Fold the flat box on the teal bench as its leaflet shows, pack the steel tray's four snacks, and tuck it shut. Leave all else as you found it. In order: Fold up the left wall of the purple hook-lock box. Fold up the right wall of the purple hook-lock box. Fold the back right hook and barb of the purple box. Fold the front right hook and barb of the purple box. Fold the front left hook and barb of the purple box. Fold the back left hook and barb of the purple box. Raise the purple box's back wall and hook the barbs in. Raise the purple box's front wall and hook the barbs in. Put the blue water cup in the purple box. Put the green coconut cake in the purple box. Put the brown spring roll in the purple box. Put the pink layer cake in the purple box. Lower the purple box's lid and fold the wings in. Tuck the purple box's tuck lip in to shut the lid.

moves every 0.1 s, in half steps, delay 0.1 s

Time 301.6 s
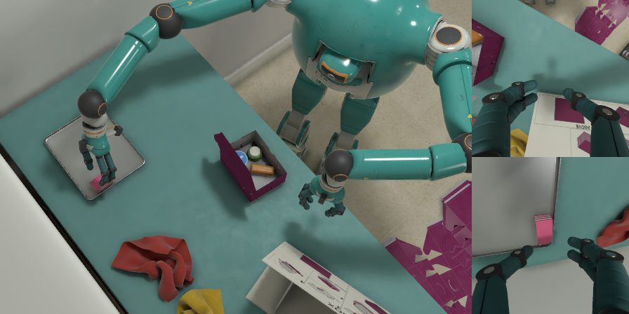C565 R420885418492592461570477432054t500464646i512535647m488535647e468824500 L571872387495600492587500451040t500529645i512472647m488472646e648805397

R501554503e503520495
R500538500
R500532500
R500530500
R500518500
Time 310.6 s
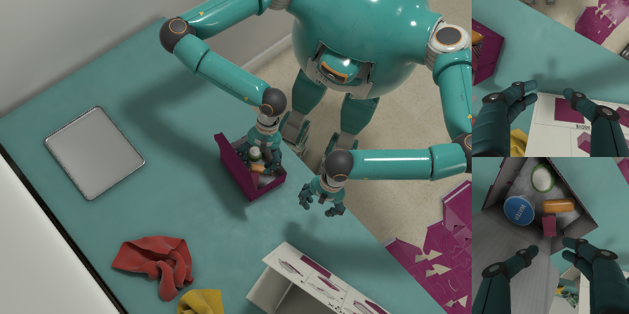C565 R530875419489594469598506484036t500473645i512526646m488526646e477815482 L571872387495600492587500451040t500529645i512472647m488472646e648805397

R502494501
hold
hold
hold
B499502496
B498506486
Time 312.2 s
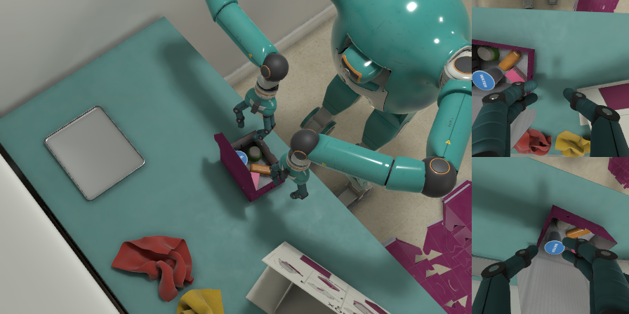C565 R525874448478594476584506446037t500472645i512526646m488526646e499814525 L549872402493600495561500421040t500529645i512472647m488472646e625805382

B495518460
B497511475
B499504490
hold
hold
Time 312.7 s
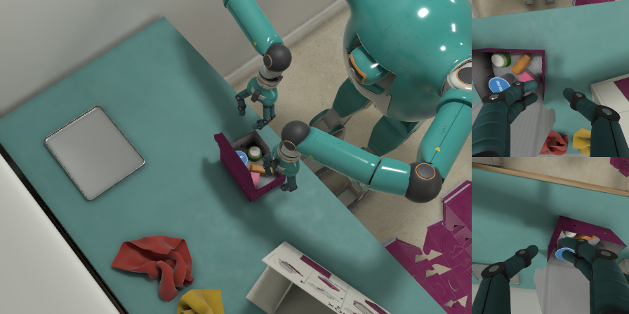C565 R526874456475594478578506437037t500472645i512526646m488526646e510814537 L544872408492600496552500415040t500529645i512472647m488472646e616805379

hold
hold
R497474494507490495500 L498486499501516498500t500499500i500501500m500501500
R490448490513480489500t500504500i500498500m500498500 L496472500499530497500
R484440484514476487500t500500501i500501500m500501500 L494466499499536497500t500495499i500504499m500504499
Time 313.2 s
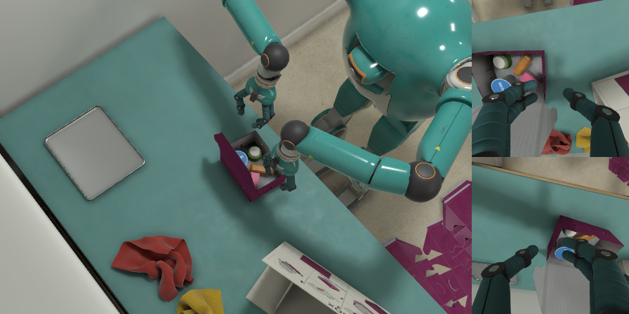C565 R525870455479596481581506441037t500472645i512526646m488526646e510813536 L544870408493600496545500411039t500528645i512472647m488472646e616805379

R481450480516476488500t500506499i500496500m500496500 L496468500500536496500t500499500i500502500m500502500
R475464470517476489500t500499500i500500501m500500501 L493468501500536496500t500496499i500503499m500503499
R468478462517476489500 L491472500500536496500t500501501i500500501m500500501
R461498458517476489500i500501500 L485478499500538496500
R461510458516478491500m500501500 L479486497497536496500
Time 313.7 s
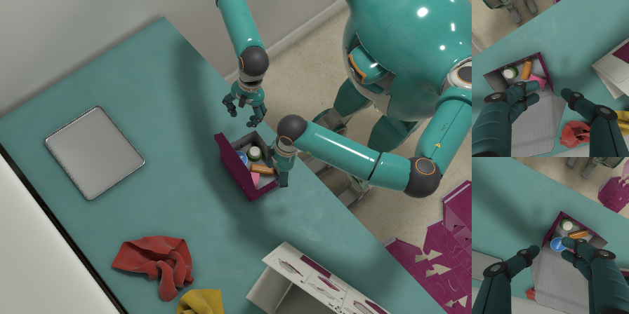C565 R518861448493600493592503461034t500474645i512525647m488525647e511808528 L542862408495600498513499401034t500526645i512475646m488475646e614802380

R476510473509486496500 L478498499499532497500
R491504491 L482508499499526497500e484500512
L488508500498518499500
R499500502500500500500 L493504501498512499500
L496504500500506500500
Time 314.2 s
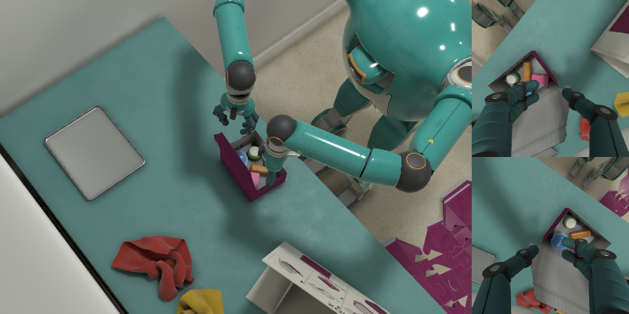C565 R514862444497600498595502469035t500473645i512525646m488526647e513809519 L537861407497600498489498401035t500527646i512474647m488474647e610802383

L497504501500504500500
hold
L500500500
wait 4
R498500499
hold
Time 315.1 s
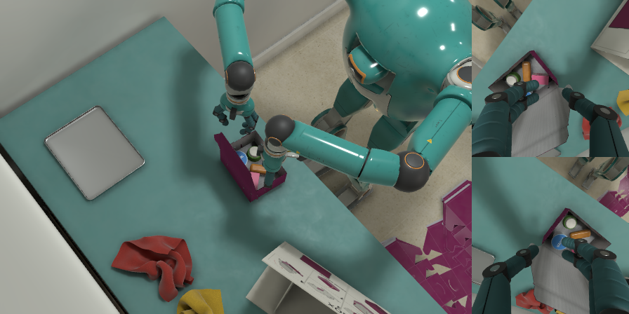C565 R514862444497600498595502469035t500473645i512525646m488526647e513809519 L537862407497600498486498401035t500527646i512474647m488474647e609803384

hold
hold
R475502484498500504500 L480500482498498504500
R451504469497498505500 L461500467497498505500
R456504469 L462502470
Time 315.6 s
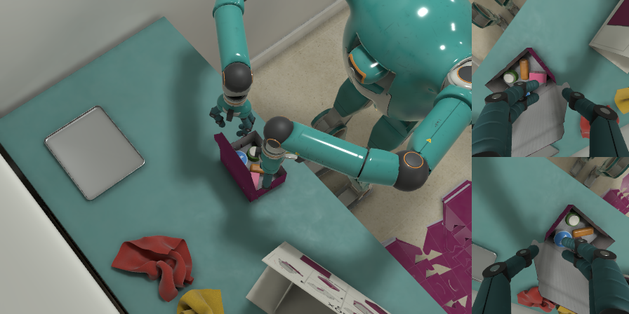C565 R510863442496600498595503469035t500473645i512525646m488526647e514809518 L534862405496600497487497401035t500527646i512474647m488474647e609803384

R470504479 L472504480
R487516491e503502495 L486516492
R496532498 L496532500
R500546500 L502546501
R502552501497504501500m500499500 L502550501499498502500t500498499i500502499m500502499
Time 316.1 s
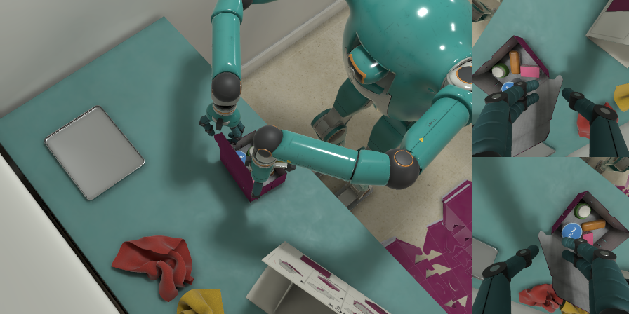C565 R504868438495600497595504470035t500473645i512525646m488526647e515811514 L529867402495600497487496401035t500527646i512474647m488474647e605806387

R504534502498516499500t500504499i500497499m500496499 L504534502500486500500m500501500
R505510503498528499500t500503500i500498500m500497500 L505512503502472501500t500499500i500501500e504498497
R508500502498532499500t500504499i500497499m500496499 L504498505501466503500t500496499i500503499m500503499
R507500504498534499500t500502501i500498501m500498500 L507498504502466501500t500491498i500507499m500507498
R507500504498534499500t500503499i500498500m500497499 L507500504504466502500t500486496i500510497m500510497
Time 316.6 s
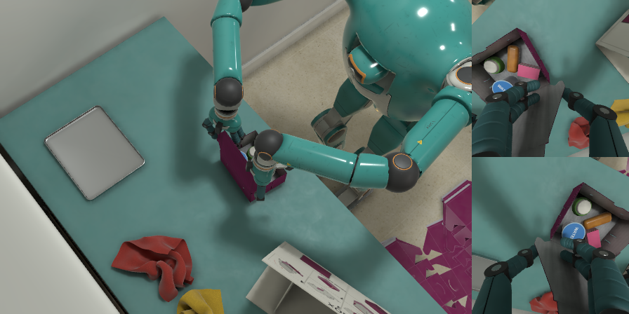C565 R506873439495600497588503452029t500476645i512523646m488523646e514815515 L530873402495600496507497400030t500524645i512477646m488477646e606808386

R507500504498536499500t500507498i500495499m500494498 L506500506503464504500t500490497
R510500503497534501500t500510497i500493498m500492498 L505500507500466504500t500496498i500503499m500504499
R510500503495534502500t500504499i500498499m500497499e498492508 L506500510500466504500t500500501i500500501m500502501
R514500503494532503500t500503500i500498500m500496500 L509500512498468508500t500500501i500500501
R516500504492530507500t500502500i500498500 L510502515496470511500i500501501m500502501
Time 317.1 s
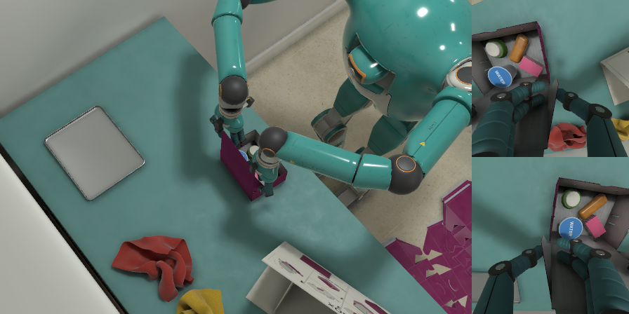C565 R508874439492600495567502426017t500483643i512518645m488517645e514815516 L532873404492600495538498408014t500515643i512485645m488484645e607808384

R516504504489524512500m500497500 L509506512494476515500t500497500i500502501m500503500
R511504504485518515500t500503499i500497500m500497500 L509504509494482519500i500503500
R510504503484516516500t500503500m500497500 L508504507493486521500t500497499m500503499
R509506505484516516500i500498500 L508506507491486520500t500497499i500503499m500503499e518490487
R509506505485514515500t500503500i500498500m500497500 L508506507491484520500
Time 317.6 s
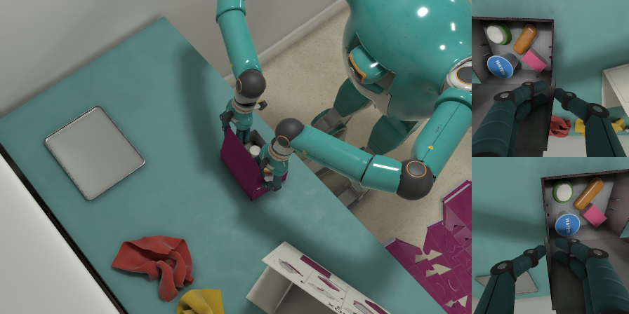C565 R511874440478596485552499415011t500486644i512514645m488513645e512814521 L534874407478597487555501417008t500513643i512487645m488487645e612807381

R509506505485514515500t500503499i500497500 L507504508491486520500i500502500
R506500501489510512500t500503499m500497499 L504502505494492515500t500498500
R505504503495504509500t500503499 L505504503495498509500t500498500i500501500m500501500
R504504502497500505500t500504499i500497499m500497499 L504504502496500507500t500496499i500502499m500503499
R504504502496500507500t500505498i500496499m500496499 L504504502496500507500t500495498i500503499m500504499
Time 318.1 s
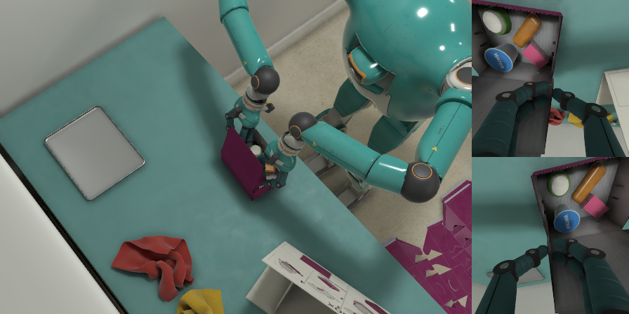C565 R513875441466592479545496411004t500489643i512511645m488510645e511815524 L535874408466592478561504421004t500510643i512490645m488489645e615806379

R506508506491502513500t500506498i500496499m500496499 L507508504492498514500t500495498i500504499m500504499
R510512508486502522500t500505498i500496499m500496499 L511512506486498522500t500496498i500504499
R511514509484502525500t500506498i500496499m500494498 L511514509484498525500t500494498i500505499m500506498
R510514508484502525500t500506498i500496499m500493498e501512503 L511514509484498525500t500493498m500507498
R510516508482502524500t500506498i500495499m500493498e500516500 L511516506484498525500m500507498
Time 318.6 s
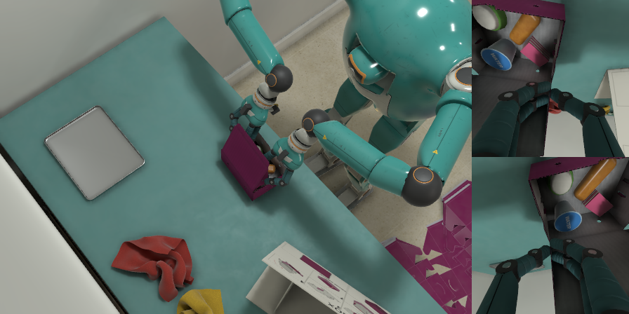C565 R515877442451582469545494411000t500493642i512507644m488508644e511817526 L537877409451582469562507421000t500507642i512493644m488491644e617808377

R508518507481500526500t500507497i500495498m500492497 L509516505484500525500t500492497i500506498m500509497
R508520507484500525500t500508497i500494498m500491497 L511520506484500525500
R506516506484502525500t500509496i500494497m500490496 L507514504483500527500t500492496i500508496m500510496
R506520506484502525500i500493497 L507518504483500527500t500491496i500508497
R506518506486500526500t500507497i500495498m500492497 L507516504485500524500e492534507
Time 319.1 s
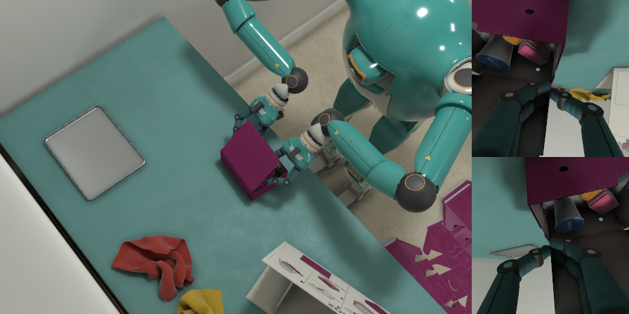C565 R517881443434562458547490412000t500494642i512506644m488508645e511824525 L539880410434562458560509420000t500506642i512495644m488491645e617816377

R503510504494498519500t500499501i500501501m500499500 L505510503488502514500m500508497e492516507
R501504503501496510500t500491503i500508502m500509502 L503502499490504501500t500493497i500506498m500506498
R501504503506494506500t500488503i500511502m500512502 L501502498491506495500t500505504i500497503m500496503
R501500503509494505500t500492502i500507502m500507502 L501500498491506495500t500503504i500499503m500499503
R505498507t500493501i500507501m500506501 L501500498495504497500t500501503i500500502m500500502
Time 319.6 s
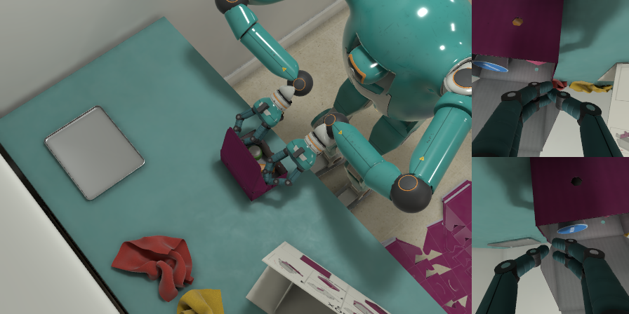C565 R518883444428553454551495414008t500487644i512512645m488513646e512828523 L540882411428553454556505417000t500505644i512495645m488494645e615820378

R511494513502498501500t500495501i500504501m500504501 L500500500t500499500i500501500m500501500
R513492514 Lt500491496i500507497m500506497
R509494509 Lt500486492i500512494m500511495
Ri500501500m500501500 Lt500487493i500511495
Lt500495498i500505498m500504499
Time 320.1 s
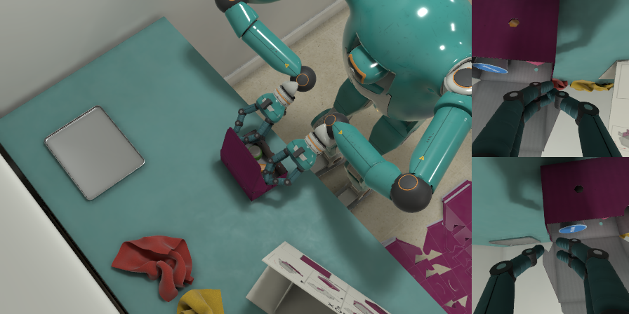C565 R520882447428553454552497415018t500482645i512517647m488517647e512827524 L540882410428553454555503417000t500503644i512497646m488497645e615820378

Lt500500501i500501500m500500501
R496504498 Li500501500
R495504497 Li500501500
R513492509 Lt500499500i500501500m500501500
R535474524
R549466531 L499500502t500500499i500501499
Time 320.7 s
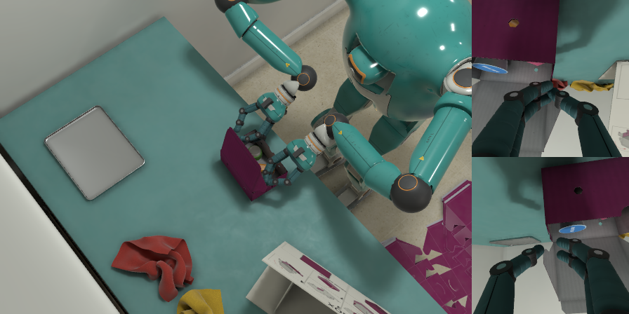C565 R521881448429553454552497415019t500482645i512517647m488518647e512827524 L540882410428553454555503417000t500505646i512496647m488495647e615820378

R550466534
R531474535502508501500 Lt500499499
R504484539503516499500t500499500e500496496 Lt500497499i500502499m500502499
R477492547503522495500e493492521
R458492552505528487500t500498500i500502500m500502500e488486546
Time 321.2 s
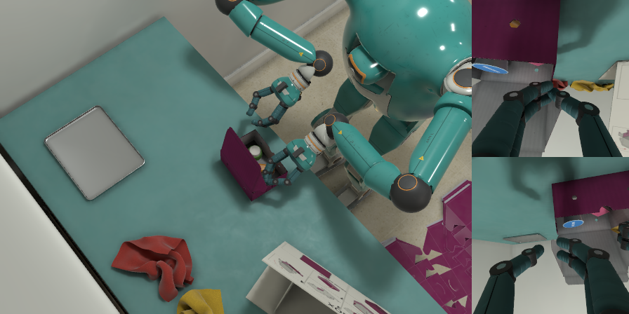C565 R529874458426554460546497411019t500481646i512517647m488518647e512826522 L540882411428553455555503417000t500505645i512496646m488496647e615820378

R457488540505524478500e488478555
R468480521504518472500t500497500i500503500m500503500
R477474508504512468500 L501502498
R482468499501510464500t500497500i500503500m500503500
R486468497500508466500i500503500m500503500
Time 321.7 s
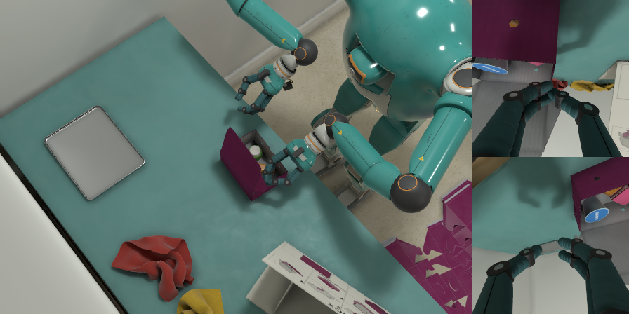C565 R520869465435572475528492404026t500478646i512520647m488520647e510820535 L540882410428553454555503417000t500504645i512496646m488496647e615820378

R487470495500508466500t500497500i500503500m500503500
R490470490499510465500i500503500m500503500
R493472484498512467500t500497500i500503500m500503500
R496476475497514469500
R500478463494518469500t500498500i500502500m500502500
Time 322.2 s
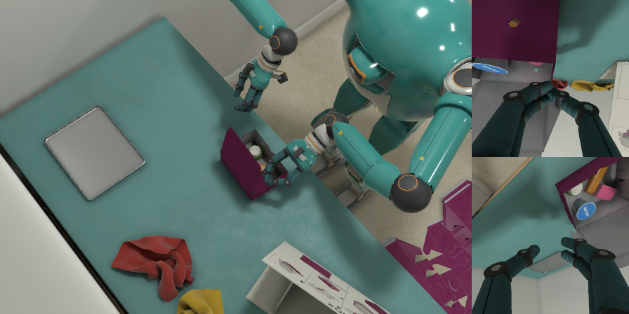C565 R518862463458588479514484402034t500474646i512525647m488525647e509814542 L540882410428553454555503417000t500504645i512496646m488496647e615820378

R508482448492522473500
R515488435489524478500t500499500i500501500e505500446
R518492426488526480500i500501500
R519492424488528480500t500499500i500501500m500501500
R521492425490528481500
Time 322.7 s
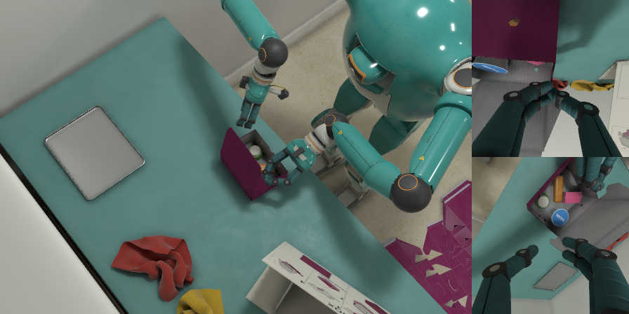C565 R521858447475594478488475404037t500472646i512527647m488526647e510814530 L540882410428553454555503417000t500504645i512496646m488496647e615820378

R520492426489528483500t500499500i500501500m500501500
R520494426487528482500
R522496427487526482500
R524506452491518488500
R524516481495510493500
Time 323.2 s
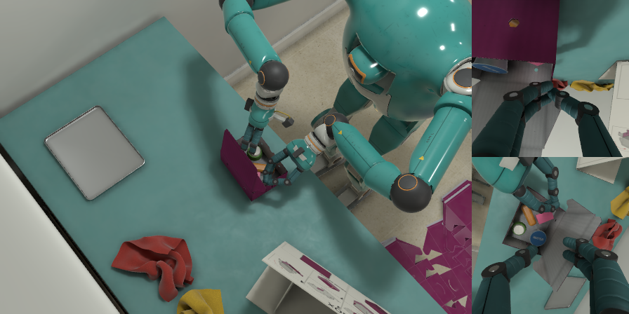C565 R526857427485595474460470413039t500471646i512528647m488527647e515817513 L540882410428553454555503417000t500504645i512496646m488496647e615820378

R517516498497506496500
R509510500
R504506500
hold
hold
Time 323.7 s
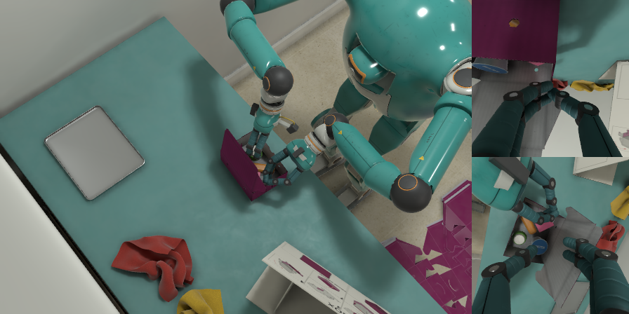C565 R530860426486595473456469416039t500471646i512528647m488527647e516819511 L540882410428553454555503417000t500504645i512496646m488496647e615820378

hold
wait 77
R494504511504484502500t500501500i500499500 L504484500507500488500t500498499
R489506524509470505500m500499500 L508470498513502475500t500501500i500500499m500500499
R486506529511462506500t500505499i500496499m500496499 L506470497514506471500t500508500i500493500m500492500
R487506527512462507500t500502500i500498500m500497500 L504480493510510469500t500505500i500495500m500495500
